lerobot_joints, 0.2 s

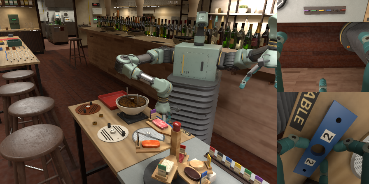R joints 91 27 -112 120 -125 84 -81, 389 -91 788, 0 0 -100, 88 -47 0, 44, tips 0 -35 135, 23 16 132, -23 16 132. L joints 127 44 -108 71 -119 135 -115, 527 365 1141, 0 0 -100, 0 -100 0, 142, tips 0 82 147, 71 -41 147, -71 -41 147. Torso joints 305. Base. Camera 1375 259 1411, -82 -43 -37, -46 89 0
{"right_j1.pos": 90.9, "right_j2.pos": 26.5, "right_j3.pos": -112.3, "right_j4.pos": 120.1, "right_j5.pos": -125.0, "right_j6.pos": 83.7, "right_j7.pos": -80.7, "right_grip.pos": 31, "right_thumb_x.pos": 0.0, "right_thumb_y.pos": -35.2, "right_thumb_z.pos": 135.0, "right_index_x.pos": 22.8, "right_index_y.pos": 15.9, "right_index_z.pos": 132.4, "right_middle_x.pos": -22.7, "right_middle_y.pos": 15.6, "right_middle_z.pos": 132.4, "left_j1.pos": 126.7, "left_j2.pos": 44.4, "left_j3.pos": -107.7, "left_j4.pos": 70.7, "left_j5.pos": -119.0, "left_j6.pos": 135.3, "left_j7.pos": -115.1, "left_grip.pos": 100, "left_thumb_x.pos": 0.0, "left_thumb_y.pos": 82.0, "left_thumb_z.pos": 146.6, "left_index_x.pos": 71.1, "left_index_y.pos": -41.0, "left_index_z.pos": 146.5, "left_middle_x.pos": -71.1, "left_middle_y.pos": -41.0, "left_middle_z.pos": 146.5, "t1.pos": 304.9, "forward.pos": 0.0, "left.pos": 0.0, "turn_left.pos": 0.0}

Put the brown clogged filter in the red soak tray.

{"right_j1.pos": 90.3, "right_j2.pos": 26.4, "right_j3.pos": -112.6, "right_j4.pos": 119.8, "right_j5.pos": -125.6, "right_j6.pos": 83.3, "right_j7.pos": -80.5, "right_grip.pos": 21, "right_thumb_x.pos": 0.0, "right_thumb_y.pos": -33.8, "right_thumb_z.pos": 135.0, "right_index_x.pos": 22.8, "right_index_y.pos": 14.4, "right_index_z.pos": 132.0, "right_middle_x.pos": -22.7, "right_middle_y.pos": 14.2, "right_middle_z.pos": 131.9, "left_j1.pos": 126.7, "left_j2.pos": 44.4, "left_j3.pos": -107.7, "left_j4.pos": 70.7, "left_j5.pos": -119.0, "left_j6.pos": 135.3, "left_j7.pos": -115.1, "left_grip.pos": 100, "left_thumb_x.pos": 0.0, "left_thumb_y.pos": 82.0, "left_thumb_z.pos": 146.6, "left_index_x.pos": 71.1, "left_index_y.pos": -41.0, "left_index_z.pos": 146.5, "left_middle_x.pos": -71.1, "left_middle_y.pos": -41.0, "left_middle_z.pos": 146.5, "t1.pos": 304.9, "forward.pos": 0.0, "left.pos": 0.0, "turn_left.pos": 0.0}
